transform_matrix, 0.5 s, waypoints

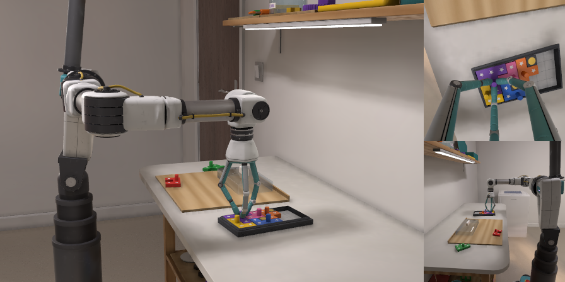R 486 -451 38, 1 2 -100, 86 -51 0, 8, tips 0 -11 198, 9 5 198, -8 4 199. Camera 202 -1790 506, 15 97 -19, 99 -15 -1
matrix: 0.509 0.861 0.010 0.486 0.861 -0.509 0.017 -0.451 0.020 0.000 -1.000 0.038; gripper: 0.008; thumb: 0.000 -0.011 0.198; index: 0.009 0.005 0.198; middle: -0.008 0.004 0.199

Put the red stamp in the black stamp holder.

matrix: 0.510 0.860 0.006 0.486 0.860 -0.510 0.015 -0.451 0.016 -0.003 -1.000 0.037; gripper: 0.021; thumb: 0.000 -0.016 0.198; index: 0.015 0.008 0.199; middle: -0.015 0.009 0.199
